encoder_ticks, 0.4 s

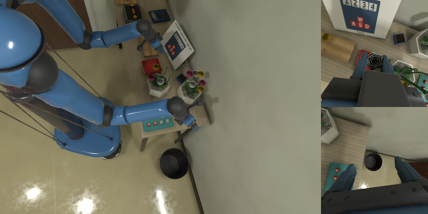R joints 15 14 107 0 -90 144, 590 -352 1033, 49 -13 -86, 29 -91 30, 94. L joints -15 10 107 -12 -88 20, 583 130 1014, 51 7 -85, 14 -99 0, 35. Torso joints 776. Base. Camera 260 -533 1856, 23 32 -92, 95 -29 14
2217,2206,3261,2044,1021,3682,94,1880,2167,3267,1916,1043,2274,35,776,0,0,2048

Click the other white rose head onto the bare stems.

2217,2206,3262,2045,1021,3682,94,1748,2245,3207,1857,998,2383,0,776,0,0,2048
